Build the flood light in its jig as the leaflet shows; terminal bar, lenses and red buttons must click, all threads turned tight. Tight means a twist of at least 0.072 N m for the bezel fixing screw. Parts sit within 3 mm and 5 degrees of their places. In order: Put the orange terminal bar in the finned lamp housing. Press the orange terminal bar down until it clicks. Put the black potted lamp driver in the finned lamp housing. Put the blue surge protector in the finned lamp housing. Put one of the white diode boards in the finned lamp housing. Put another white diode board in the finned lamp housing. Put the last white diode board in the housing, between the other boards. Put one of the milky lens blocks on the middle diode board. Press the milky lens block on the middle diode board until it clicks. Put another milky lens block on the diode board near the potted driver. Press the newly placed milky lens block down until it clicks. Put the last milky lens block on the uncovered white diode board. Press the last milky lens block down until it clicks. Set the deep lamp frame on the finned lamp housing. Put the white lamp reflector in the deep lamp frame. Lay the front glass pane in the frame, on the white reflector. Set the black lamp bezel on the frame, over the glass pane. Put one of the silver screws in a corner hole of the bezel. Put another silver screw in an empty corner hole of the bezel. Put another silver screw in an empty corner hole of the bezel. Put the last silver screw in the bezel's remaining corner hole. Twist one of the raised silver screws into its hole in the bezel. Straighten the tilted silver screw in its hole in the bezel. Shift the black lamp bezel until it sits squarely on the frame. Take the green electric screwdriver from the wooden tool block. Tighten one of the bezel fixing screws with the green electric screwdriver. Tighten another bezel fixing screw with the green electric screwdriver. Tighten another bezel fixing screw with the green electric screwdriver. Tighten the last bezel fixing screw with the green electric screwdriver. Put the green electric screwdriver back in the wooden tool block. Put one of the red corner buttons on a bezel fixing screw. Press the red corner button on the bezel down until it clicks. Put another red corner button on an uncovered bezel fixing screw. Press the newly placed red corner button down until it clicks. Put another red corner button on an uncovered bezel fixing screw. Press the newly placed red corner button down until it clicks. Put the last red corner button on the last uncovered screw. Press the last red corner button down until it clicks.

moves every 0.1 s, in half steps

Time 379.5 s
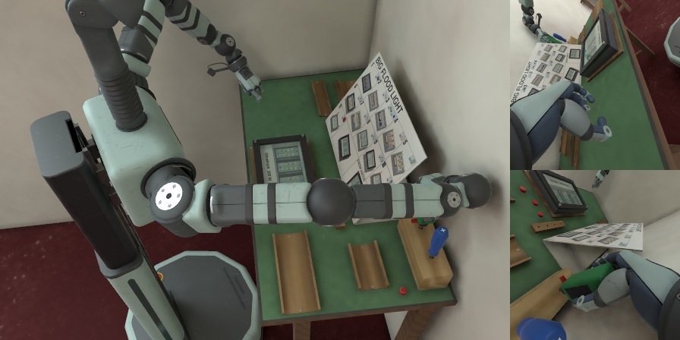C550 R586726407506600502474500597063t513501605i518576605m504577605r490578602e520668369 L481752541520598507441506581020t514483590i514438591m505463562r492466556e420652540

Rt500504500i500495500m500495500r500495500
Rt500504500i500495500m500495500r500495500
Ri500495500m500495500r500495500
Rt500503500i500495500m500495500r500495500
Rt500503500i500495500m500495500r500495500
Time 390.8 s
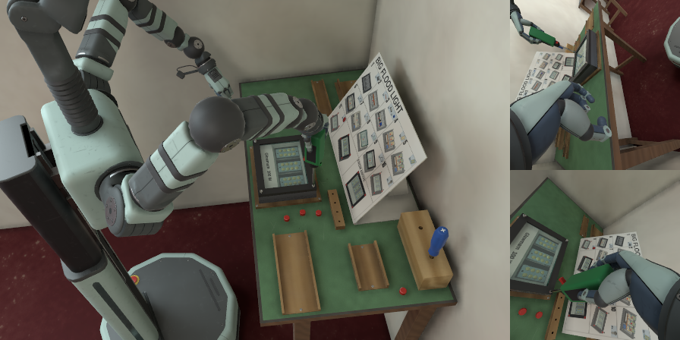C550 R520714449504600494539504592035t512513604i519562605m504561605r490559602e474626380 L455753541520598508440506580020t514483590i514438591m505463562r492466556e395653539

hold
hold
R499506499
R497508497
R499512496t508553469i497469487m500480492r500490497
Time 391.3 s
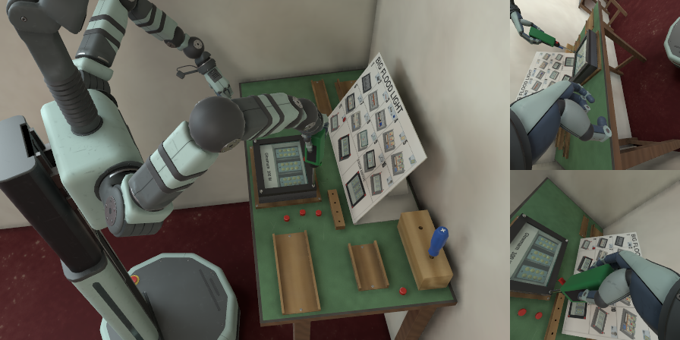C550 R520714450504600494539504592035t510513604i520561605m504561605r491560602e474626381 L455752541520598508440506580020t514483590i514438591m505463562r492466556e395653539

R499514496
R500516494
R499518496
R499520493
R499522493
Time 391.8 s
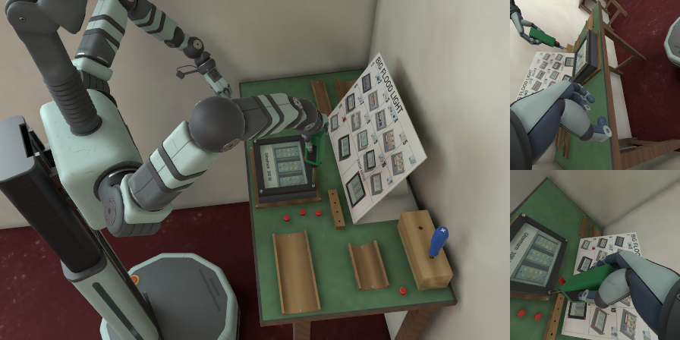C550 R520714450504600494539503592035t511513604i519561605m504561605r490560602e475626381 L455752541520598507440506580020t514483590i514438591m505463562r492466556e395653539

hold
Rt509554469i498468486m500481492r500492498
hold
hold
hold
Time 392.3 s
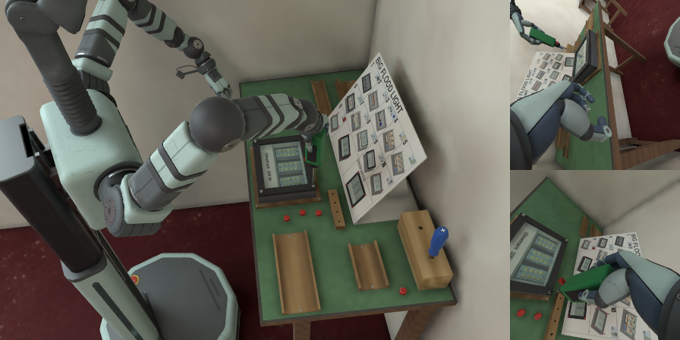C550 R520714450504600494539504592035t511513604i518561605m504561605r490560602e475626381 L455753541520598507440506580020t514483590i514438591m505463562r492466556e395653539

hold
hold
hold
hold
hold
